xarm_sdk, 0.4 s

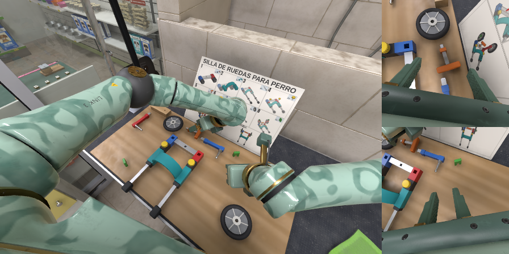R 378 -25 159, 52 23 -82, 41 -91 0, 28. L 548 152 91, 22 55 -81, 82 -55 -15, 88. Base. Head 22 50. Camera 134 29 598, 59 24 -77, 38 -93 0
right.set_servo_cartesian([378.3, -25.1, 158.8, -179.9, -34.4, 23.9])
right.set_gripper_position(215)
left.set_servo_cartesian([548.0, 151.7, 90.6, -169.2, -34.7, 49.8])
left.set_gripper_position(680)
base.move(0.0, 0.0, 0.0)
head.move(22.1, 50.2)

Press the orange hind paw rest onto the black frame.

right.set_servo_cartesian([378.2, -25.2, 158.7, -179.9, -34.4, 23.9])
left.set_servo_cartesian([550.5, 149.1, 85.4, -175.1, -39.3, 69.3])
base.move(0.2, -0.2, 0.0)
head.move(21.9, 50.2)
